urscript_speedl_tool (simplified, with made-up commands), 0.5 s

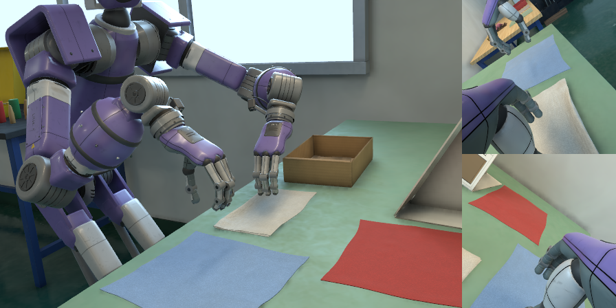R -64 316 860, 4 100 -2, 83 -5 -55, 50, tips 15 14 124, 21 79 125, 4 80 125, -13 80 122. L 55 368 1065, -1 100 0, 38 0 93, 59, tips 15 -10 125, 21 -84 125, 4 -84 125, -13 -85 122. Base. Camera 1228, -2 27 96, 100 8 0

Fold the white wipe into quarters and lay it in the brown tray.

right: speedl(in_tool([-0.028, 0.022, -0.002, 0.07, 0.00, 0.02]), a=5)
right: rq_move(122)
right: set_thumb([0.000, 0.000, 0.000])
right: set_index([0.000, 0.000, 0.000])
right: set_middle([0.000, 0.000, 0.000])
right: set_ring([0.000, 0.000, 0.000])
left: speedl(in_tool([-0.005, -0.014, 0.078, 0.00, 0.00, 0.27]), a=5)
left: rq_move(96)
left: set_thumb([0.000, 0.000, 0.000])
left: set_index([0.000, 0.000, 0.000])
left: set_middle([0.000, 0.000, 0.000])
left: set_ring([0.000, 0.000, 0.000])
set_base([0.000, 0.000, 0.000])
